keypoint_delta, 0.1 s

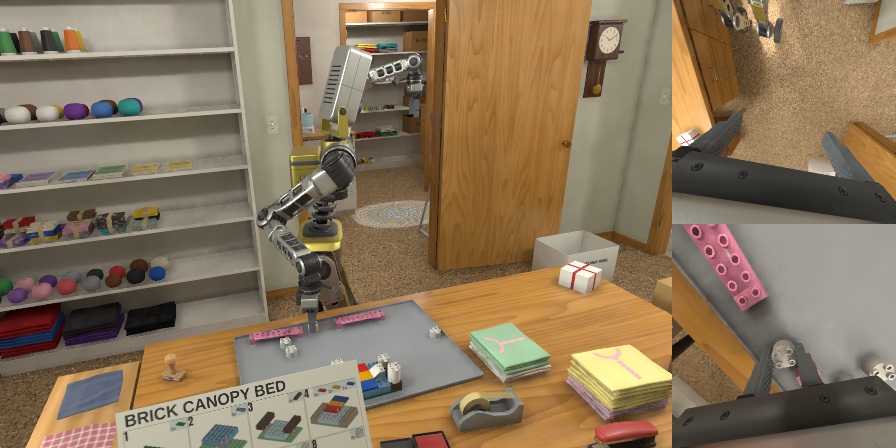R -106 770 1171, 0 100 0, -3 0 -100, 30. L 326 228 1939, 0 100 0, -1 0 100, 110. Base. Camera 795, -2 35 94, 100 4 0

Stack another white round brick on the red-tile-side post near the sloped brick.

R500496500501501491501501508 B500500500
